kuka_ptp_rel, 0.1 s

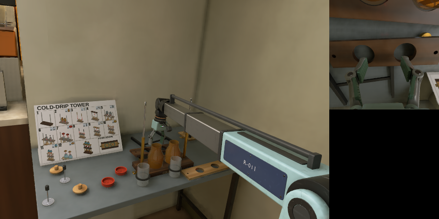R joints 11 83 242 242 6 -85 -18, 970 -153 826, -1 10 -99, -11 99 10, 69. Torso joints 674. Camera -78 466 1433, 81 -50 -32, -50 -86 9

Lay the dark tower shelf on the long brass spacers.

PTP_REL {A1 -0.06, A2 -0.65, A3 0.1, A4 0.1, A5 0.01, A6 0.66, A7 -0.01}
